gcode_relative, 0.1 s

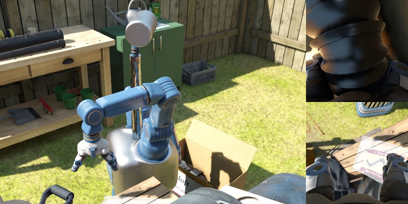R -300 -449 1024, 0 0 -100, 99 -17 0, 115, tips 0 -72 116, 15 70 117, -15 70 117. L 374 307 205, 18 -1 -98, -98 -1 -18, 91, tips 0 57 116, 14 -59 116, -15 -55 117. Camera -413 -1443 1805, 28 84 -47, 95 -31 1

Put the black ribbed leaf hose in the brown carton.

T2 G91 G1 X1.1 Y0.5 Z0.7 A0.0 B0.0 C0.0 S92.9
T2 M100 (thumb) 0.0 2.0 -0.1
T2 M100 (index) -0.1 -1.8 0.1
T2 M100 (middle) -0.1 -1.8 0.2
